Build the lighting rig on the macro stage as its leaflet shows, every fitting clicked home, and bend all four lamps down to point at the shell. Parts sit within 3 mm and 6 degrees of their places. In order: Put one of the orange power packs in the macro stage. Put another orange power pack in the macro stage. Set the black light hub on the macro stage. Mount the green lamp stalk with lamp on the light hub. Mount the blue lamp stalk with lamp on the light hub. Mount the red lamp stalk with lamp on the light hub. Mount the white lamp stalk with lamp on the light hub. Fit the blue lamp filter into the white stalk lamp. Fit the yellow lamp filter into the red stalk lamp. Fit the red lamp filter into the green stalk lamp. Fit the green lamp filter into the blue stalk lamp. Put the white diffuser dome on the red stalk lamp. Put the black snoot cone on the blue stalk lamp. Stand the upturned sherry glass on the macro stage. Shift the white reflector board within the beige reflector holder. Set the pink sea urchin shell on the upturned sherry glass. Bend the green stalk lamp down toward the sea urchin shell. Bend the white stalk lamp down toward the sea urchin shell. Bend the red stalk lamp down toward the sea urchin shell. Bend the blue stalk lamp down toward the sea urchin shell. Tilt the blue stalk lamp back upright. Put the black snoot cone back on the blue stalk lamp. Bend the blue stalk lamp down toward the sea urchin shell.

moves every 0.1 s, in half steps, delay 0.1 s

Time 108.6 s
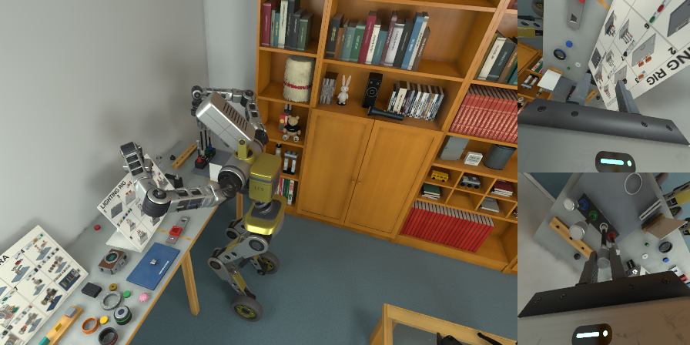C538 R418740655500600500566500425021e489696666 L376734526500594535400500501045e415696448

R500516500
R500510500
hold
hold
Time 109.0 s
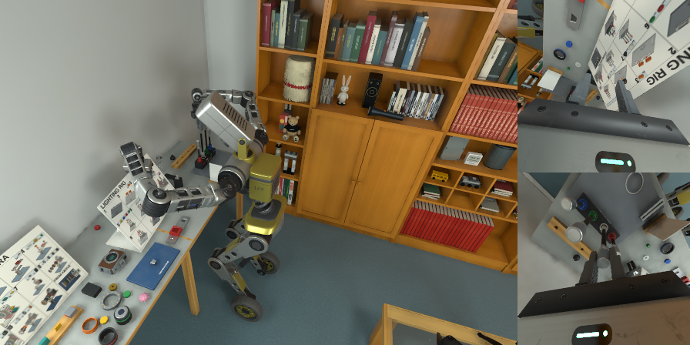C538 R418743655500600500566500425021e489697666 L376734526500594535400500501045e415696448

hold
R500510500
R500520500
R500526500
R502530500
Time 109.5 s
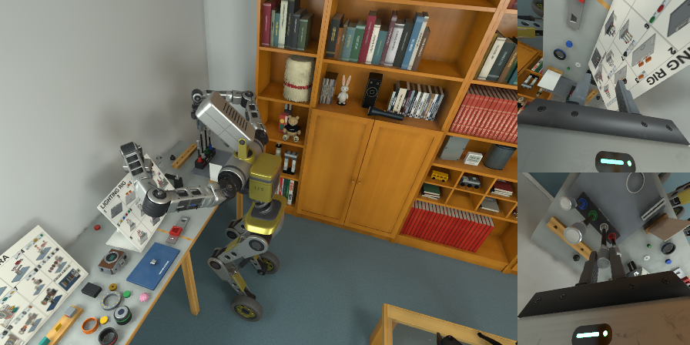C538 R418744655500600501566501425021e489698667 L376734526500594535400500501045e415696448

R500530502
hold
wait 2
R500520502
R500512502
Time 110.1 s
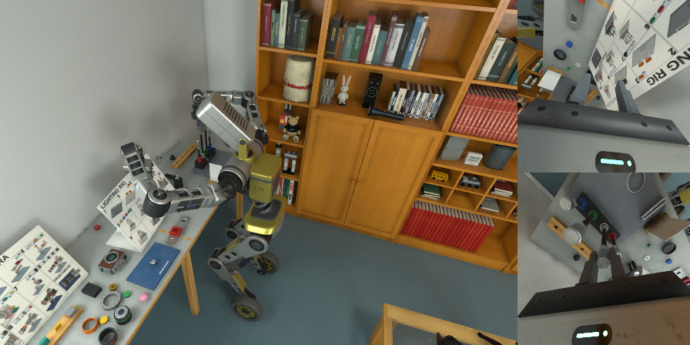C538 R418745655499600501566501425021e489698667 L376734525500594535400500501045e415696448

R500502500
R500496500
R500494500
hold
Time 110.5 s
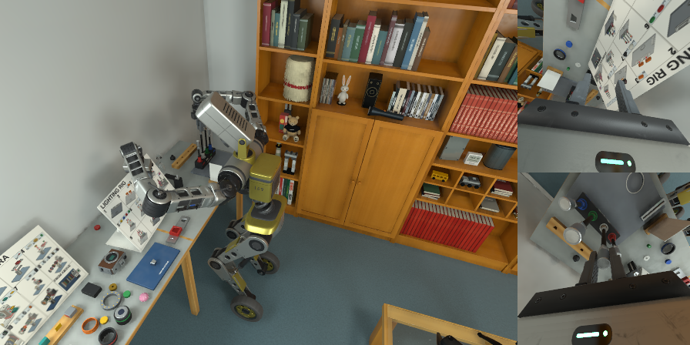C538 R418745655500600500566500425021e489698667 L375734526500594535400500501045e415696448

hold
R500494500500500500525
hold
hold
hold
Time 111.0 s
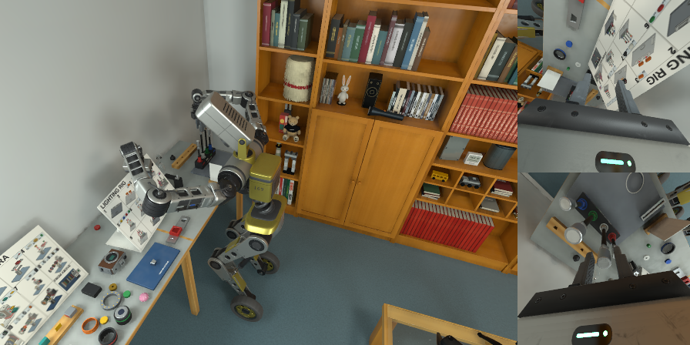C538 R418744655500600500566500424046e489698667 L375734526500594535400500501045e415696448

R500490500
R500468500
R499456486500492500500
R497460460500478500500
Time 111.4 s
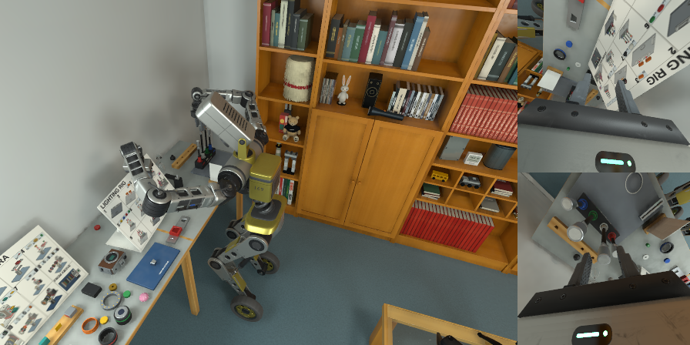C538 R418741655500600500566500424046e488697666 L376734526500594535400500501045e415696448

R496480432500464500500e483478485
R494504406500452500500
R493520394500444500500
R493524388500440500500
